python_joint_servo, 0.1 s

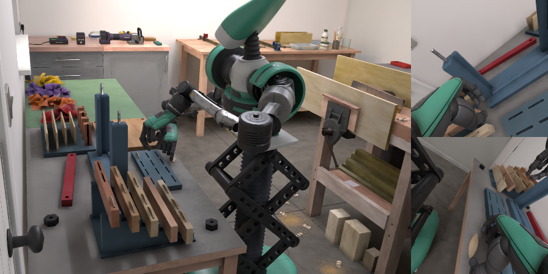R joints -12 41 -7 136 58 -73 -38, 300 -138 16, 0 2 -100, 34 94 2, 39, tips 15 10 116, 15 85 117, 6 43 75, -10 40 66, -22 39 60. L joints 84 52 -79 133 45 -88 80, 447 102 176, 5 -1 -100, -100 -2 -5, 16, tips 15 -31 124, 24 -62 125, 6 -62 125, -10 -40 66, -21 -39 59. Torso joints 241. Base. Camera 794 1398 737, -36 -86 -36, -93 36 6
right.servo_j([-0.218, 0.710, -0.126, 2.377, 1.018, -1.270, -0.655])
right.gripper.move(0.039)
right.move_thumb(0.015, 0.010, 0.116)
right.move_index(0.015, 0.085, 0.117)
right.move_middle(0.006, 0.043, 0.075)
right.move_ring(-0.010, 0.040, 0.066)
right.move_little(-0.022, 0.039, 0.060)
left.servo_j([1.464, 0.906, -1.383, 2.320, 0.779, -1.539, 1.393])
left.gripper.move(0.016)
left.move_thumb(0.015, -0.031, 0.124)
left.move_index(0.024, -0.062, 0.125)
left.move_middle(0.006, -0.062, 0.125)
left.move_ring(-0.010, -0.040, 0.066)
left.move_little(-0.021, -0.039, 0.059)
torso.move(0.241)
base.move(0.000, 0.000, 0.000)

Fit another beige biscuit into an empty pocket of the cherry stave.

right.servo_j([-0.212, 0.722, -0.141, 2.364, 1.045, -1.271, -0.702])
right.move_thumb(0.015, 0.010, 0.115)
right.move_index(0.015, 0.084, 0.116)
right.move_middle(0.006, 0.044, 0.075)
right.move_little(-0.021, 0.039, 0.060)
left.move_thumb(0.015, -0.032, 0.124)
